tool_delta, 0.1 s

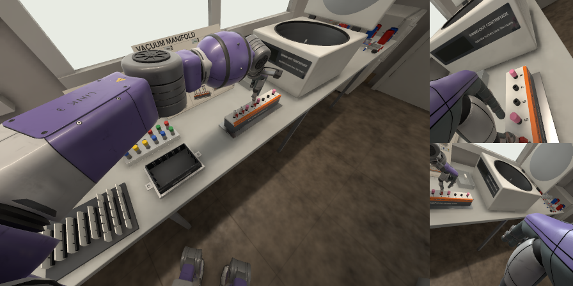R 397 130 105, 0 100 0, 21 0 98, 96, tips 15 -12 123, 21 106 124, 4 106 125, -13 107 122. L 174 373 518, 0 100 0, -50 0 -86, 12, tips 15 -28 124, 15 -66 126, 6 -44 74, -10 -40 66. Base. Head 12 54. Camera 1245, 0 81 59, 100 0 0

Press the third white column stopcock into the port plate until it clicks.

R500503501500500500500t500500500i500500500r500500500 L499499508500499500501t501500501i500500500m500500500r500500499 B500500500 E501500
